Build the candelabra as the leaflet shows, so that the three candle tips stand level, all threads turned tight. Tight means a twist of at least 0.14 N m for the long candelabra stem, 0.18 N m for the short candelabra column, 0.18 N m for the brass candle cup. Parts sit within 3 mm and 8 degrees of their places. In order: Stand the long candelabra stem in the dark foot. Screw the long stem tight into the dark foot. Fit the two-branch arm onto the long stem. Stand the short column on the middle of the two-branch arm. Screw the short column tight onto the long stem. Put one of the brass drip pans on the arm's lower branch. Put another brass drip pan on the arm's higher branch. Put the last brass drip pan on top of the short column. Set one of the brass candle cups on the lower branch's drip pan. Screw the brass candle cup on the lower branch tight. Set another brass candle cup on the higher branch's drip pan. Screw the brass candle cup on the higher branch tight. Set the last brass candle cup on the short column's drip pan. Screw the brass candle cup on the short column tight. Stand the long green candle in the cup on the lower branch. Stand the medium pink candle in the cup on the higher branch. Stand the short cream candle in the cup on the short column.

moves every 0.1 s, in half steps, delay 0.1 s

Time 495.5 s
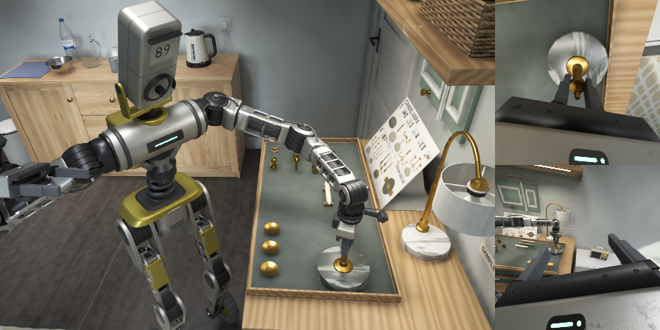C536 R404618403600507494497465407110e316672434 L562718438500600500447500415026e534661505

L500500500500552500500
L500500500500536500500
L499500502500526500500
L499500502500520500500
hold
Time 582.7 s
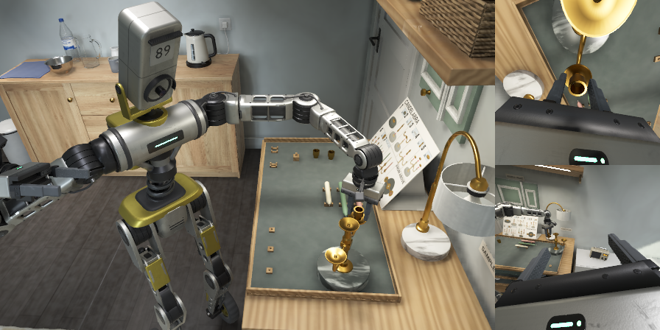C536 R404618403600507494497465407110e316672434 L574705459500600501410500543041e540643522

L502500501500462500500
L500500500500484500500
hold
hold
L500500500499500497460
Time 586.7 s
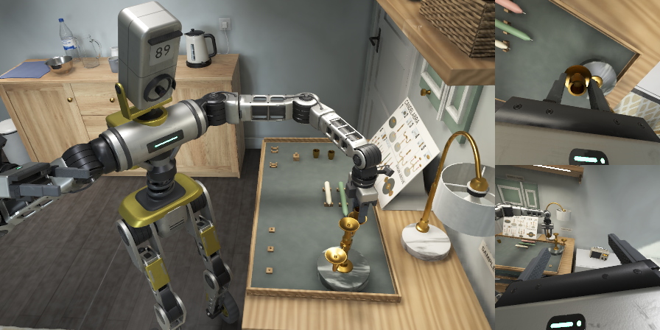C536 R404618403600507494497465407110e316672434 L575705460501600500533500405041e540644523

L498500499500386500500e499494502
L500500500498386499500
L500498500497384501500
L500500500499384502500
L500500500500386500500e500496500
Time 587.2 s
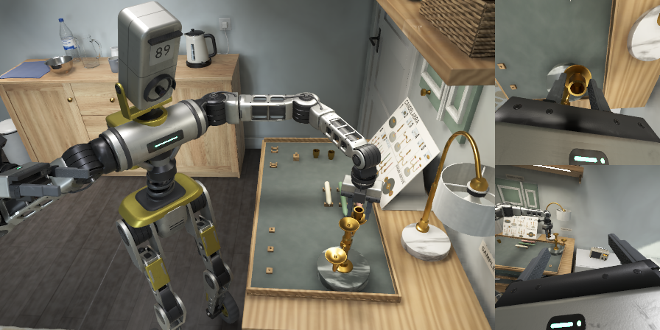C536 R404618403600507494497465407110e316672434 L574705460500600500598499482041e540644523

L500500500500386500500
L500498500500386500500
L500500500499386502500
L500500500498386499500e502496501
L500500500498384499500
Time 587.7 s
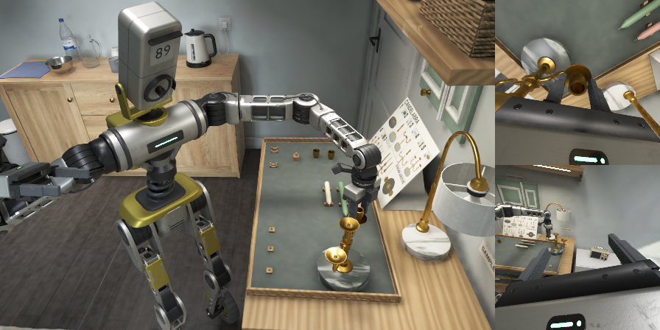C536 R404618403600507494497465407110e316672434 L574705460500600500566500575041e540644523

L500500500498384499500
L500500500499386502500
L500500500499386502500e501494498
L500500500500386500500
L500500500498384499500
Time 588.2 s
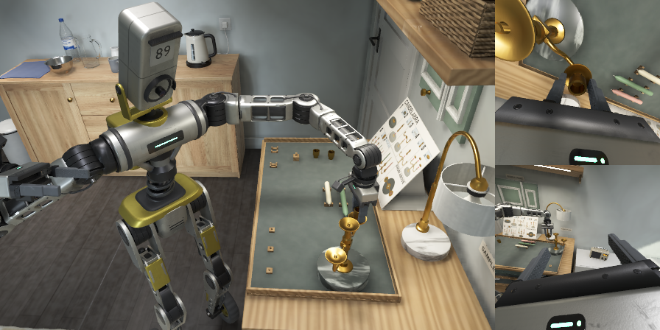C536 R404618403600507494497465407110e316672434 L575705460500600500467500594041e540643523

L500502500498384499500
L500500500499386502500
L500500500499394502500e500494500
L500500500500432500500
L500498500500474500500
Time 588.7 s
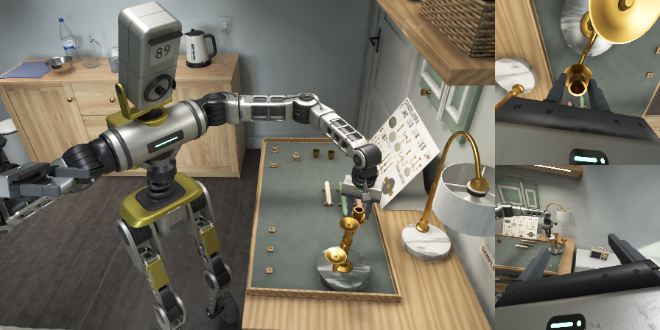C536 R404618403600507494497465407110e316672434 L575705460500600500403500524041e540643523

L500500500500496500500
L500500500
L500500500500500500460
hold
L500500500500508500500
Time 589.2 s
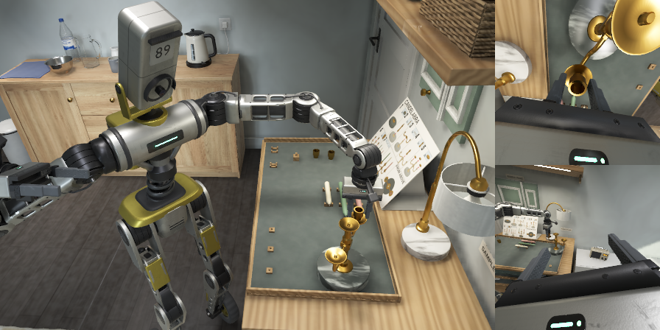C536 R404618403600507494497465407110e316672434 L575705460500600500402500519029e540643523

L500500500500548500500
L500500500500588500500
L500500500500610500500
L500500500500614500500
L500500500500616500500e501498498
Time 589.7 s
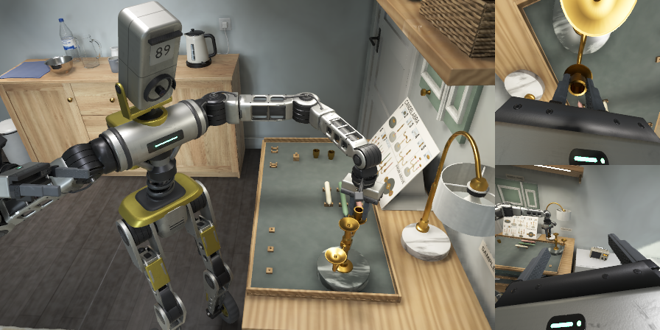C536 R404618403600507494497465407110e316672434 L575705460500600500433500574029e540644523

L499500502501616498500
L499500502501614498500
L500500500503614499500
L500500500503614499500e501494498
L499500502500616500500
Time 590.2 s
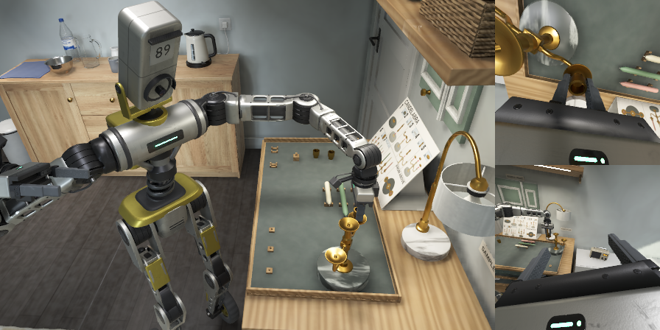C536 R404618403600507494497465407110e316672434 L575705460500600500530500595029e540644523

L499500502500616500500
L499500502503614499500
L499500502501614498500e502500496
L499500502501616498500
L499500502501616498500
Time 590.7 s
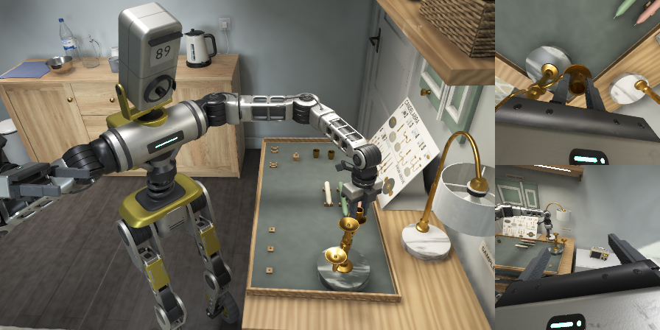C536 R404618403600507494497465406110e316672434 L574705460500600500598500521029e540644523

L502500501501614498500e502500496
L502500501501614498500
L502500501501614498500
L502500501501616498500e501498498
L502500501501616498500
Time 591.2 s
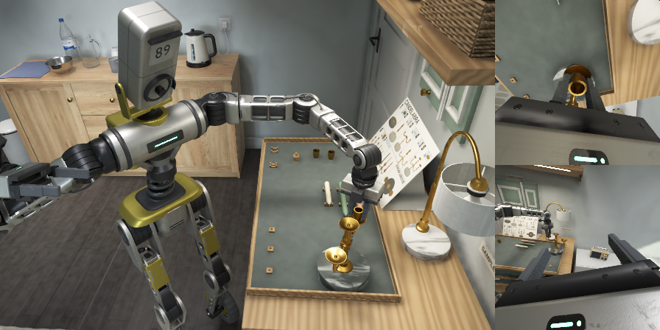C536 R404618403600507494497465407110e316672434 L574705460499600500567500426029e540644523

L502500501501614498500
L502500501501614498500
L502500501501614498500e499498502
L502500501499608497512
L502500501499568497500
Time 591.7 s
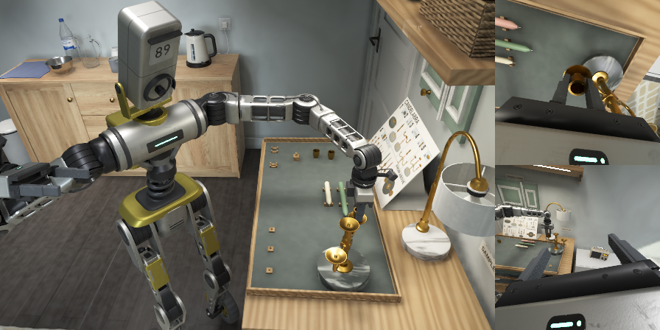C536 R404618403600507494497465407110e316672434 L574705460500600500470500405030e540644523

L500502500500526500500
hold
L498500499500492500500
L500500500500454500500
L500500500500412500500e501496498
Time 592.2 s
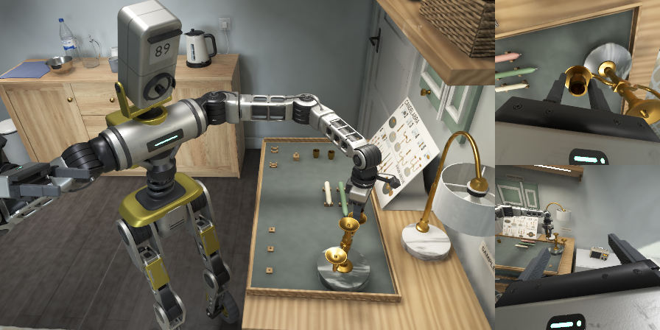C536 R404618403600507494497465407110e316672434 L575705460500600500456500410041e540645523

L500500500500390500500
L500498500500386500500
L500498500500384500500e500496500
L500500500500384500500
L499500497498386499500
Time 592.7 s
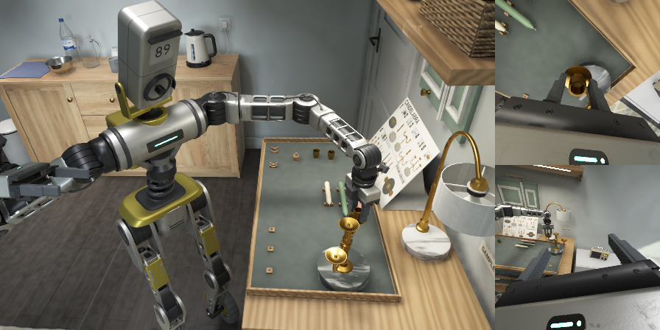C536 R404618403600507494497465407110e316672434 L575705460500600500552500415041e540644523

L500500500500386500500
L499500502499386502500e501498498
L500500500499386502500
L500500500500384500500
L500502500500384500500e502494501
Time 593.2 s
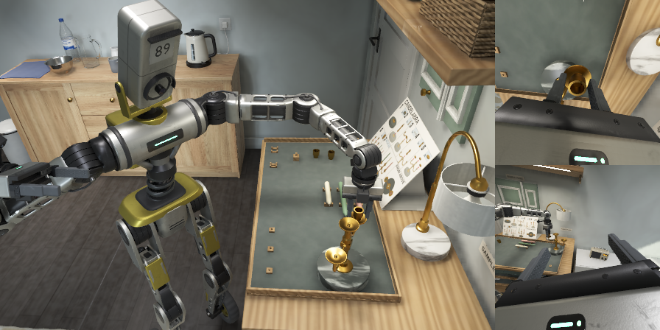C536 R404618403600507494497465407110e316672435 L575705460500600500600500502041e540644523

L500500500500386500500
L500498500500386500500
L500498500500386500500
L500502500500386500500
L500500500498384499500
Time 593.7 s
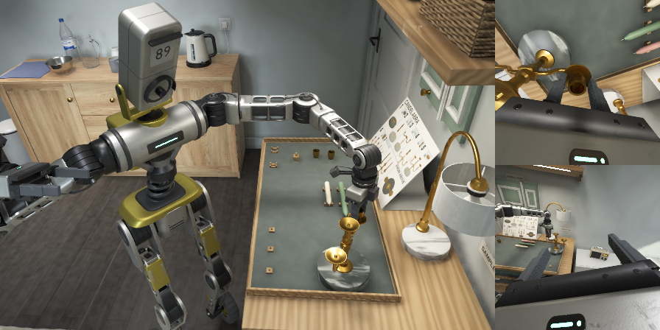C536 R404618403600507494497465407110e316672433 L575705460500600500548500588041e540644523

L500500500498384499500e501492503
L500500500500386500500
L501500498500386500500
L500502500500386500500
L500500500498386499500
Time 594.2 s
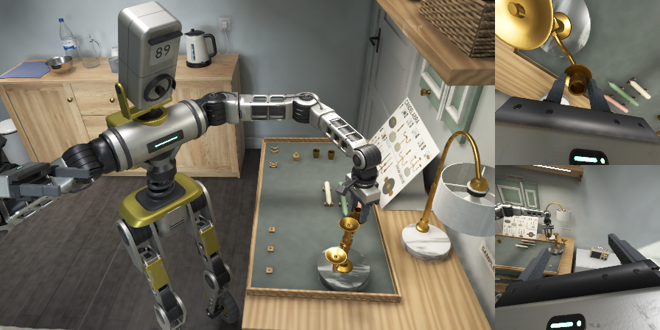C536 R404618403600507494497465407110e316672434 L574705460500600500458500591041e540643523

L499500502498384499500e502498501
L500500500500392500500
L500500500500432500500
L500500500500474500500
hold
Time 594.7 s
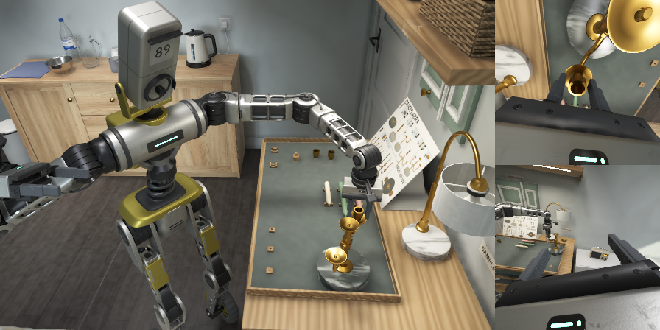C536 R404618403600507494497465407110e316672434 L574706460501600501402500520041e540644523

hold
L500500500497502501460
L498500499497508501500
L500500500500546500500
L500500500500588500500
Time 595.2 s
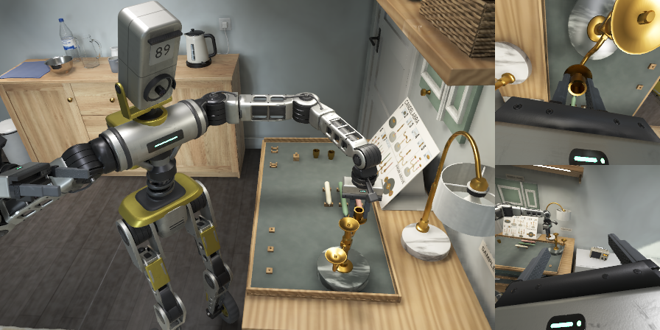C536 R404618403600507494497465407110e316672434 L574705460500600499403500525029e540644523

L500500500500610500500e500496500
L500500500500616500500
L500500500501616498500
L500500500501614498500
L500500500501614498500e501498498
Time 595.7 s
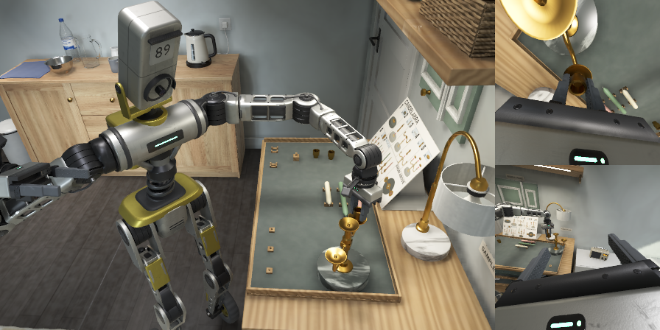C536 R404618403600507494497465407110e316672434 L575705460500600500469500595029e540644523

L500500500501616498500
L500500500501616498500
L500500500498614499500
L500500500498614499500e500494504
L500500500498614499500
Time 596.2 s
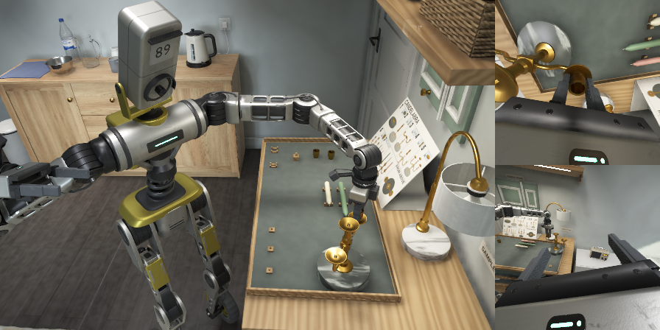C536 R404618403600507494497465407110e316672434 L575705460500600500566500575029e540644523

L500500500498616499500
L500500500498616499500
L500500500498614499500
L500500500498614499500e501494503
L500500500498614499500
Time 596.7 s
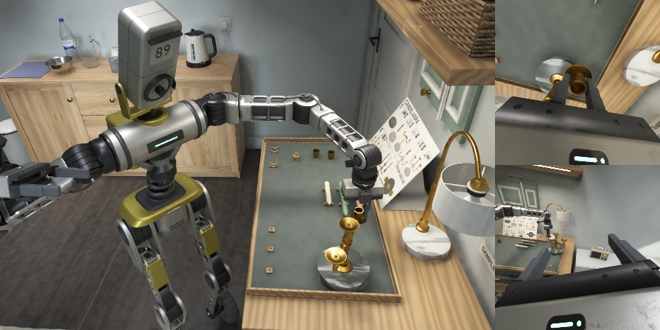C536 R404618403600507494497465407110e316672434 L574706460500600500598500480029e540644523

L500500500501616498500
L500500500501616498500
L500500500499614497500
L502500501498614499500e500496504
L502500501498616499500
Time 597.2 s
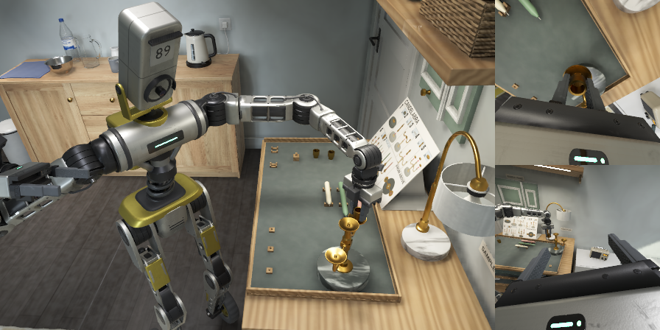C536 R404618403600507494497465407110e316672433 L574706460500600500532500405029e540644523

L500500500499616497500
L500500500498608499512
L500500500498568499500
hold
L500500500500504500500
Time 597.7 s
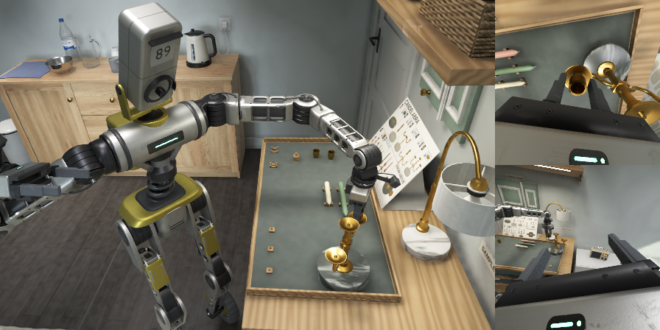C536 R404618403600507494497465407110e316672433 L574706460500600500452500413041e540645523

L500500500500492500500
L501500498500454500500e499492502
L500500500500412500500
L500500500500390500500
L500500500500386500500
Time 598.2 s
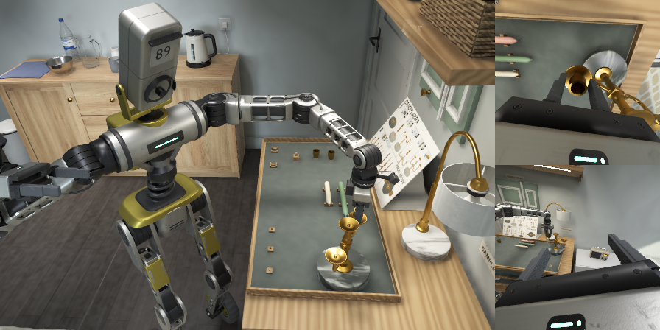C536 R404618403600507494497465407110e316672433 L574706460500600500492500400041e540644523

L500500500500384500500
L500500500499384502500e501496498
L500502500499386502500
L500500500500386500500
L500502500502386501500
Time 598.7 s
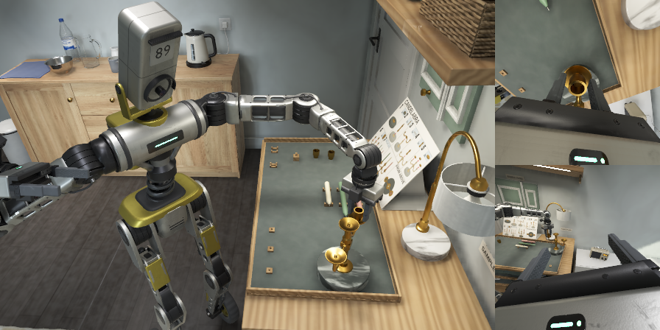C536 R404618403600507494497465407110e316672434 L575706460500600499582500443041e540644523

L500500500499386502500e502498496
L500500500499384502500
L500498500500384500500
L500500500500386500500e502494501
L498500499500386500500
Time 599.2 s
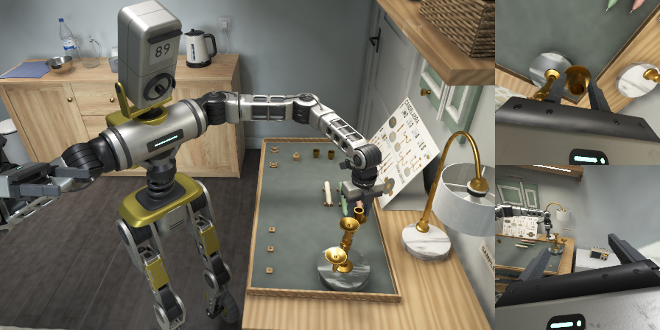C536 R404618403600507494497465407110e316672434 L574706460500600500590500543041e540644523

L500498500500386500500
L500498500499386502500
L500502500499384502500
L500502500499384502500e500498500
L500500500500386500500
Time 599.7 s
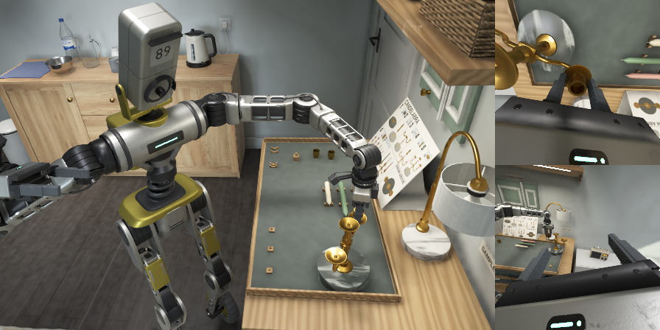C536 R404618403600507494497465407110e316672434 L574706460500600500508500600041e540644523

L500500500500386500500
L500500500499386502500
L500500500499392502500e502494501
L502500501500432500500
L500498500500474500500
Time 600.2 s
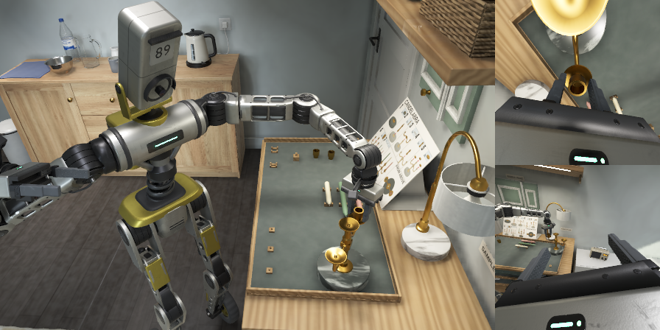C536 R404618403600507494497465407110e316672434 L574706460500600499425500567041e540644523

hold
hold
L500502500503500499460
L500502500503508499500
L500500500500542500500
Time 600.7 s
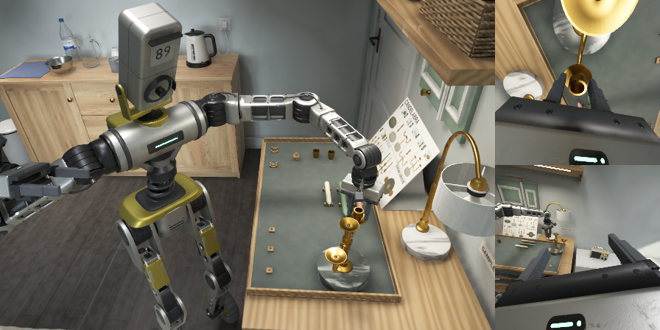C536 R404618403600507494497465407110e316672433 L574706460500600500418500558029e540643523

L500500500500580500500
L500500500500602500500
L500500500500610500500
L500500500500614500500e500496500
L500500500500616500500
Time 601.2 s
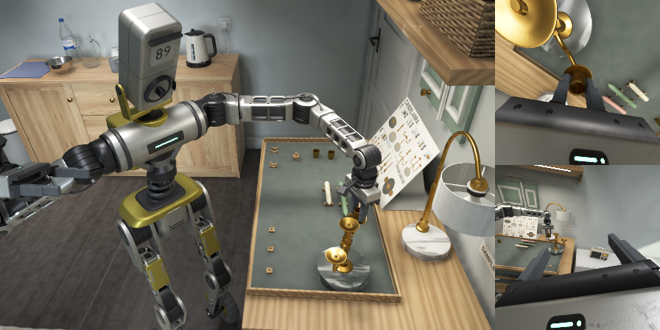C536 R404618403600507494497465407110e316672434 L574706460500600500484500599029e540644523

L500500500500616500500
L500500500500614500500
L500500500500614500500e500496500
L500500500501616498500
L500500500501616498500
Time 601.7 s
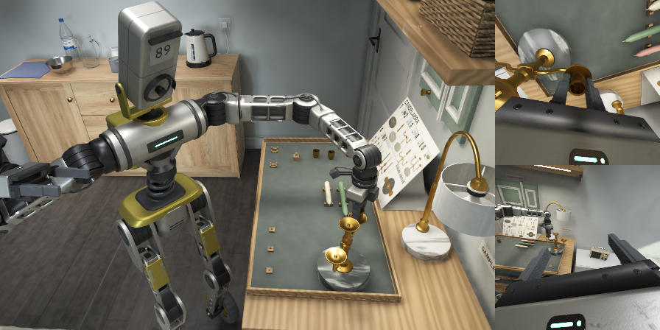C536 R404618403600507494497465407110e316672434 L574706460500600500578500563029e540644523

L502500501500614500500
L502500501500614500500
L500500500501616498500e501498498
L500500500501616498500
L502500501501614498500
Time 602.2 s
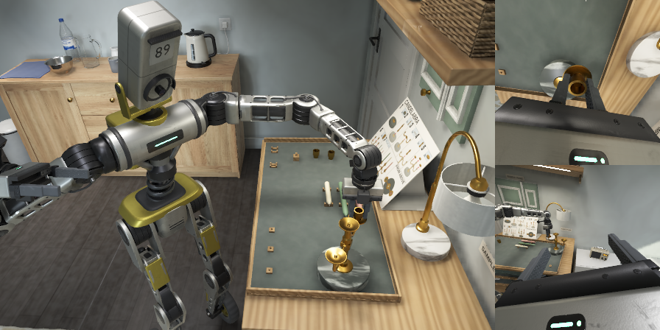C536 R404618403600507494497465407110e316672434 L574706460500600500593500464029e540644523

L502500501500614500500e501498498
L502500501500614500500
L500500500501616498500
L500500500501614498500
L502500501500610500500e501498498
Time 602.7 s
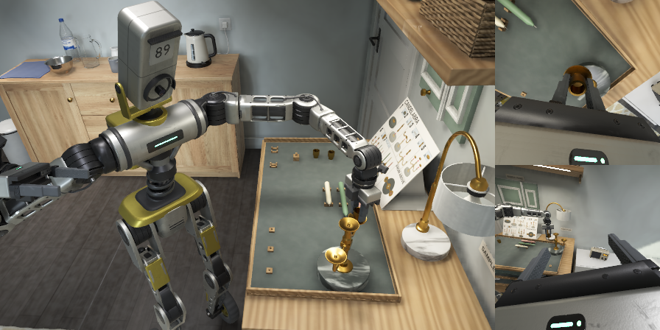C536 R404618403600507494497465407110e316672434 L574706460500600500516500401029e540645523

L502500501500602500500
L500500500500586500500
L500500500500570500500
L499500502500552500500
L499500502500538500500
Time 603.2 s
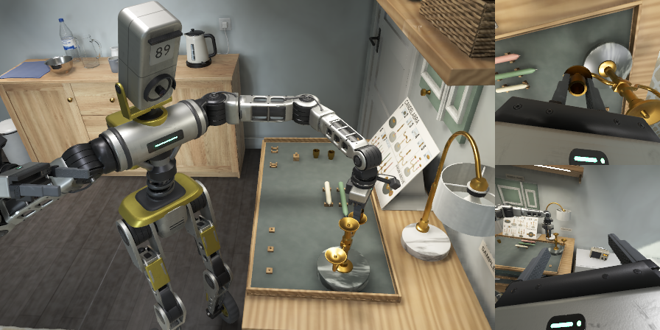C536 R404618403600507494497465407110e316672434 L575706460500600500442500419030e540645523

L499500502500526500500
L500500500500518500500
Le500492500
hold
hold
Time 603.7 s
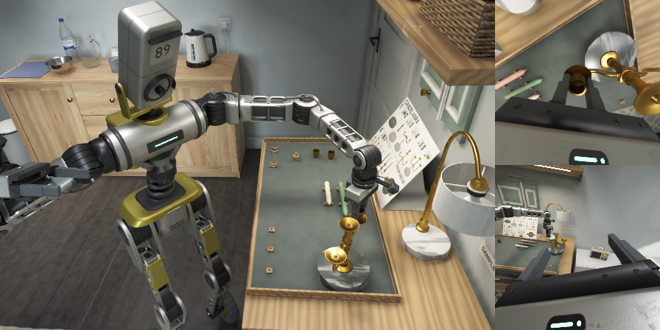C536 R404618403600507494497465407110e316672434 L574706460500600500429500430029e540644523

hold
L500500500500500500512
hold
hold
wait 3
L500500500500454500500
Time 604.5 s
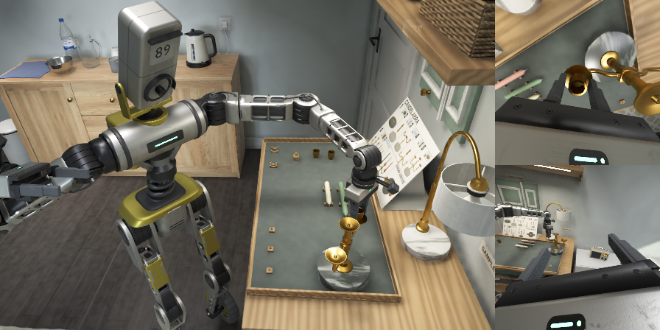C536 R404618403600507494497465407110e316672434 L574706460500600500429500430041e540644523

L500500500500408500500
L500500500500388500500
L500500500500386500500e501498498
L500500500500384500500
L500500500500392500500
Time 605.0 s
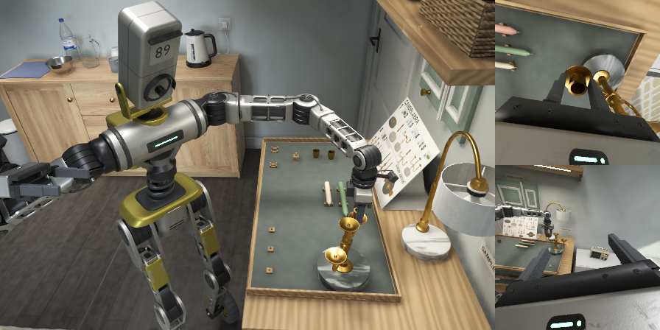C536 R404618403600507494497465407110e316672434 L574706460500600500505500400041e540644523

L500500500500432500500
L500500500500474500500
hold
hold
L500500500500502500460
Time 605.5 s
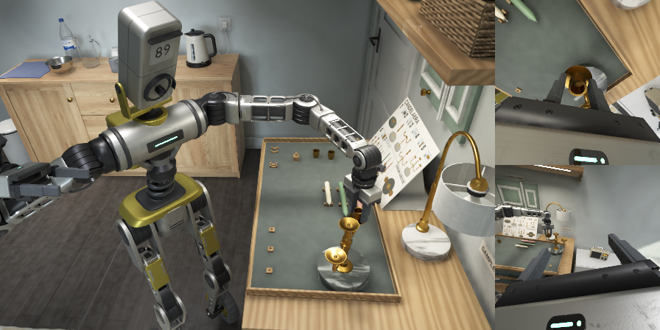C536 R404618403600507494497465407110e316672434 L575706460500600500545500411041e540645523

L500500500500506500500
L500500500500536500500
L500500500500570500500e501496498
L500500500500590500500
L500500500500590500500
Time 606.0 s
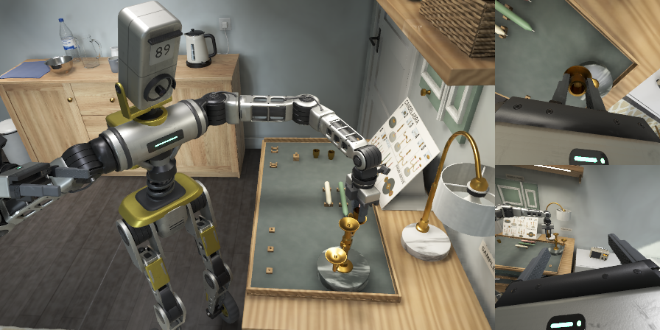C536 R404618403600507494497465407110e316672434 L575706460500600500521500402029e540645523

L500500500500582500500
L500500500500568500500
L500500500500550500500e501496498
L499500502500538500500
L500500500500526500500
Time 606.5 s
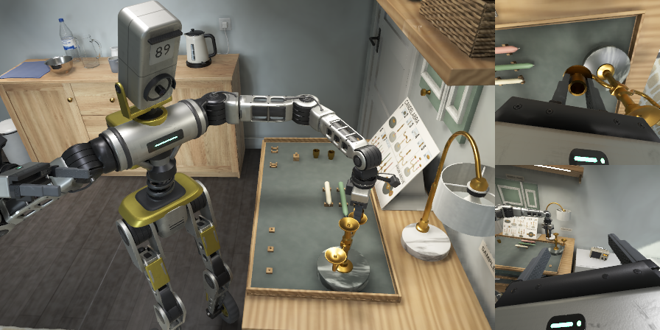C536 R404618403600507494497465407110e316672434 L575706460500600500455500411029e540644523

L500500500500520500500
hold
hold
hold
L500500500500502500512
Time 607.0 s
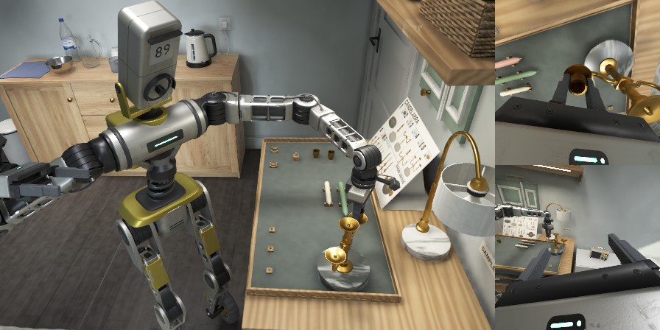C536 R404618403600507494497465407110e316672434 L574706460500600500445500416029e540644523

hold
hold
hold
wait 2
L500488500
L501472503500500500509
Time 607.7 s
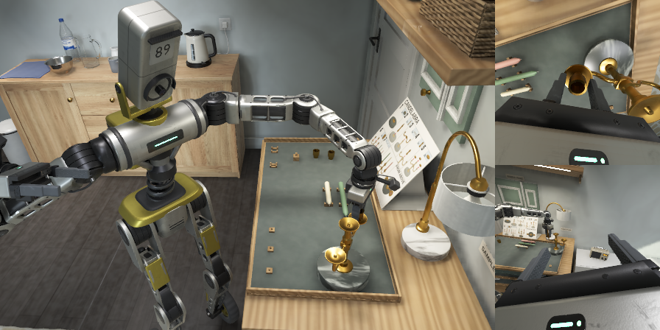C536 R404618403600507494497465407110e316672434 L574705460500600500444500417041e540644523

L498456514
L495450533
L493462567
L490480594
L488492608
